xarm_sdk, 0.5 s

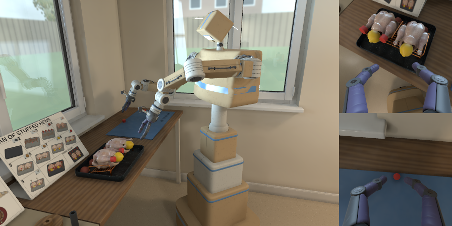R 508 -578 115, 41 -30 -86, -59 -80 0, 38, tips 0 -27 146, 0 27 146. L 542 37 154, 54 -9 -83, -16 -99 0, 76, tips 0 47 146, 0 -46 146. Base. Camera 830 1166 659, -36 -88 -32, -92 39 -3
right.set_servo_cartesian([507.7, -577.6, 115.4, -179.9, -30.3, -36.6])
right.set_gripper_position(257)
right.move_thumb(0.0, -27.5, 145.6)
right.move_index(0.0, 27.2, 146.3)
left.set_servo_cartesian([542.4, 37.1, 153.8, 179.9, -33.4, -9.1])
left.set_gripper_position(515)
left.move_thumb(0.0, 47.0, 146.3)
left.move_index(0.0, -45.9, 146.3)
base.move(0.0, 0.0, 0.0)

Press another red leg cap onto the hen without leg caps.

right.set_servo_cartesian([513.6, -588.6, 49.5, -179.9, -30.3, -36.6])
right.move_index(0.0, 26.8, 146.3)
left.set_servo_cartesian([542.5, 37.2, 153.7, 179.9, -33.4, -9.1])
left.set_gripper_position(516)
left.move_thumb(0.0, 46.9, 146.3)
left.move_index(0.0, -46.3, 146.3)
base.move(0.0, -0.1, 0.0)
